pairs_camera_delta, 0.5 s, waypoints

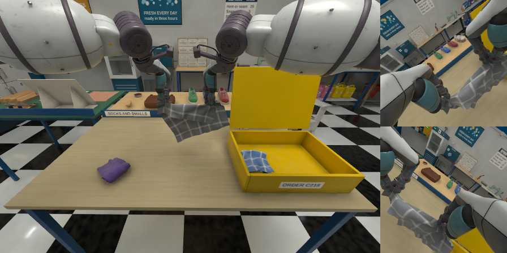R 81 -107 584, 0 85 53, -11 -53 84, 0, tips 21 47 154, 34 61 155, 7 61 155. L -108 -106 584, 0 85 52, -17 51 -84, 0, tips 20 -47 154, 34 -61 154, 7 -61 154. Base. Head 0 32. Camera 519, 0 -85 -52

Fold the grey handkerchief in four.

R: position x=+1 y=+1 z=+1 rotation rx=+0.0 ry=+0.0 rz=-0.1 thumb thumb_x=+3 thumb_y=+27 thumb_z=-10 index index_x=-4 index_y=-12 index_z=-5 middle middle_x=+0 middle_y=-12 middle_z=-7 | L: position x=+0 y=+0 z=+0 rotation rx=+0.1 ry=-0.6 rz=+0.0 grip=+1 thumb thumb_x=+4 thumb_y=-26 thumb_z=-9 index index_x=-3 index_y=+12 index_z=-5 middle middle_x=+0 middle_y=+9 middle_z=-5 | base forward=+0 left=+0 turn_left=+0.0 | head pan=-0.1 tilt=+0.0
